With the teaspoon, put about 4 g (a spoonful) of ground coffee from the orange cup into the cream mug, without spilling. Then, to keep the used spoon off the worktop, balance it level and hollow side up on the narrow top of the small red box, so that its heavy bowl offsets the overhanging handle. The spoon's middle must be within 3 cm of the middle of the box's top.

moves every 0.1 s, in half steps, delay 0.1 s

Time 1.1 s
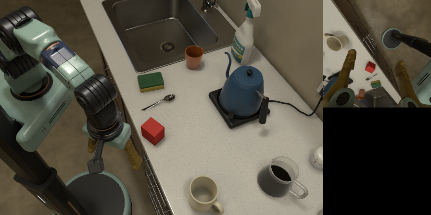C554 R472652323500600500407500538100e434588356

hold
R500506500
R500520500e500518500
R500536500e500536500
R500544500e500544500
R500544500e500542500
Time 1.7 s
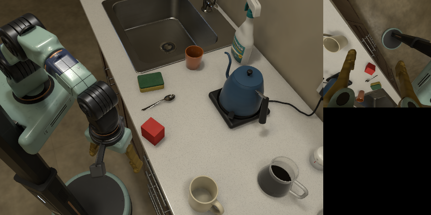C554 R472658323500600500407500538100e434591356

R500538500e500540500
R500524500e498532501
hold
hold
hold
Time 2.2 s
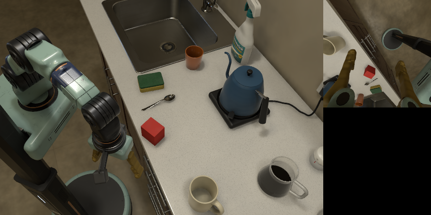C554 R472664323500600500407500538100e434600356

hold
hold
R507512528500506500460
R516528560500514500460
R523540588500520500460
R527548607500526500500
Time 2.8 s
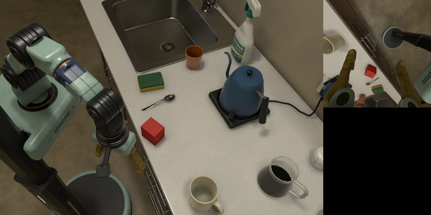C554 R474667328500600500409500542100e434598359

R529552615502528499460
R529552615502528499500
R529552615502526499500
R529552615503526498500
R530552616503528498500
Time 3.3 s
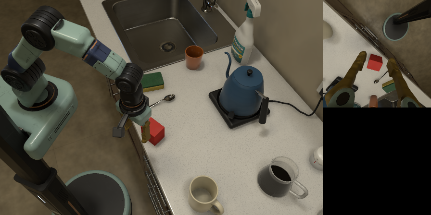C554 R482681358499600499422500563054e439598371

R532552615502528499500
R532554615503528498500
R530554616503528498500
R530550612503526498500
R527546602503524498500
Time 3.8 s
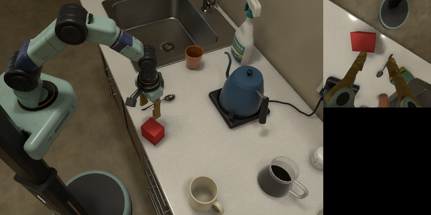C554 R490695388499600499441501580054e450607385

R521536580503520498500
R514526556503514498500
R508514530
hold
hold
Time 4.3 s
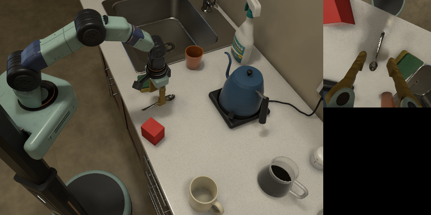C554 R495704407500600499454500589054e454617395

hold
hold
R503518498500502500464
R507536496
R505540497
